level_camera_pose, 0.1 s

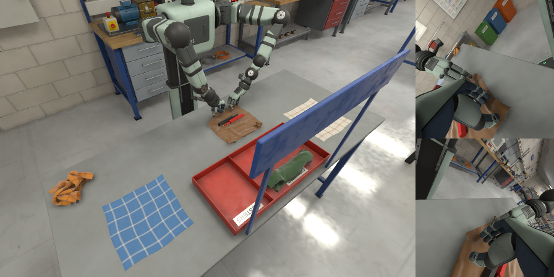R 40 735 907, -1 100 0, 57 0 82, 32, tips 13 17 105, 18 62 105, 3 61 105, -11 62 102. L 142 753 996, 0 100 0, 84 0 55, 32, tips 12 -17 105, 18 -62 105, 3 -61 105, -10 -62 102. Base. Camera 770, -1 72 69, 100 1 0
R510684477499600500557500582032t500500500i500500500m500500500r500500500 L536688499500600500584500555032t500500500i500500500m500500500r500500500 B500500500

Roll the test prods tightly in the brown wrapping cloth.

L536689499500600500584500555032
